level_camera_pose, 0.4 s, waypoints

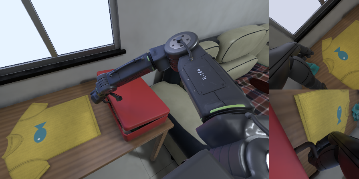R -173 491 427, 3 70 71, -78 46 -42, 0, tips 14 36 102, 18 43 103, 4 47 104, -11 48 103, -24 45 92. L -491 281 91, 0 100 0, 47 0 -88, 81, tips 13 10 103, 18 -89 104, 3 -90 105, -11 -90 102, -24 -88 86. Base. Head -28 45. Camera 629, 0 71 71, 100 0 0
R457623357503570571422546458000t500500500i500500500m500500500r500500500l500500500 L377570273500600500547500412081t500500500i500500500m500500500r500500500l500500500 B500500500 E500500

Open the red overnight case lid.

R461607359498573568419539457000t502516493i499493497m499498498r500496498 E501500
